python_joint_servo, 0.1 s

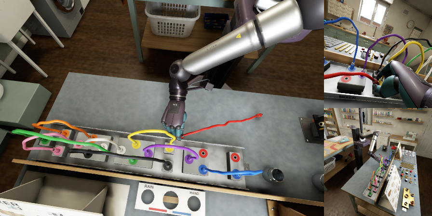R joints 15 73 -45 87 -46 -69 75, 602 -318 958, 43 23 -87, 89 -28 37, 3, tips 14 34 124, 17 59 125, 7 45 62, -10 44 55, -22 42 50. Torso joints 804. Base. Camera 747 -373 1506, -41 -5 -91, -13 99 1
arm.servo_j([0.262, 1.268, -0.781, 1.517, -0.800, -1.199, 1.314])
arm.gripper.move(0.003)
arm.move_thumb(0.014, 0.034, 0.124)
arm.move_index(0.017, 0.059, 0.125)
arm.move_middle(0.007, 0.045, 0.062)
arm.move_ring(-0.010, 0.044, 0.055)
arm.move_little(-0.022, 0.042, 0.050)
torso.move(0.804)
base.move(0.000, 0.000, 0.000)

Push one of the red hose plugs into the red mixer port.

arm.servo_j([0.269, 1.244, -0.724, 1.518, -0.841, -1.157, 1.531])
arm.gripper.move(0.000)
arm.move_thumb(0.018, 0.051, 0.119)
arm.move_index(0.019, 0.043, 0.119)
arm.move_ring(-0.010, 0.043, 0.056)
arm.move_little(-0.021, 0.041, 0.051)
